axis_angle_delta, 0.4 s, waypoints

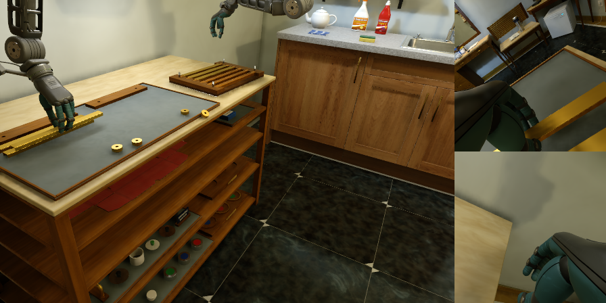R 364 -292 974, 0 0 -100, 100 0 0, 26, tips 15 27 124, 24 67 125, 6 67 125, -10 40 66. L -60 664 876, -1 1 -100, 95 30 -1, 17, tips 14 -30 124, 24 -62 126, 6 -62 125, -10 -41 60. Base. Camera -983 887 1295, 62 -60 -50, -67 -74 5

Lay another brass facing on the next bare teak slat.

right position: 0.0 0.0 0.0; gripper: 2.6; index: 0.0 0.0 0.0; middle: 0.0 -0.1 0.0; ring: 0.0 0.0 -0.1
left position: 1.7 -7.6 3.5; rotation: -0.46 -0.50 -0.73 0.7; gripper: 0.3; thumb: 0.2 -1.6 -0.5; index: -0.1 0.8 -0.2; middle: -0.1 0.6 -0.3; ring: 0.0 -0.1 -0.3
base: 0.0 0.0 0.0
